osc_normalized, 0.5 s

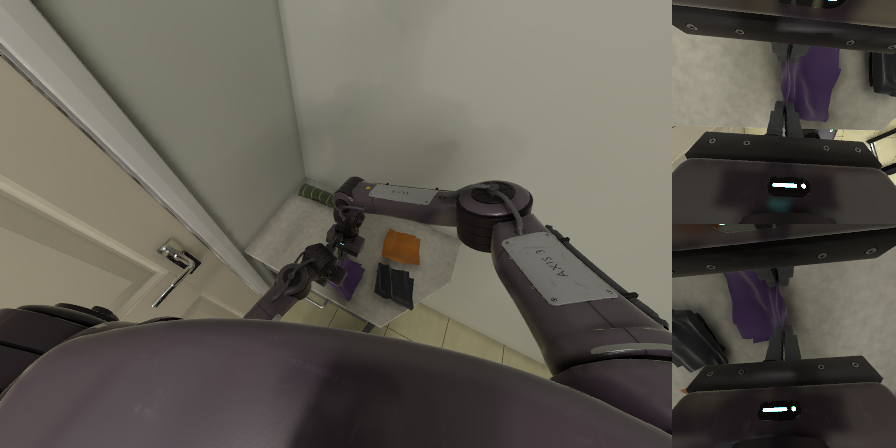R 439 38 855, -15 5 -99, 37 93 -1, 3. L 369 65 854, 18 -9 -98, -38 -93 1, 3. Base. Head 9 57. Camera 124 11 1557, 53 8 -84, 15 -99 0

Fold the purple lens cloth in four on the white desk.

[0.044, 0.127, -0.188, -0.053, 0.024, 0.002, 0.95, 0.044, 0.133, -0.187, -0.055, 0.009, -0.004, 0.91, 0.000, 0.000, 0.000, 0.000, 0.000]
